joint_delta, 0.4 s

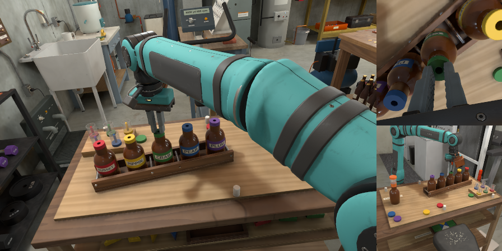R joints -43 1 92 0 87 48, 505 409 170, 1 0 -100, 9 100 0, 14. Camera -32 201 553, 81 18 -56, 15 -98 -8

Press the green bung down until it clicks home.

R500502486500515500500
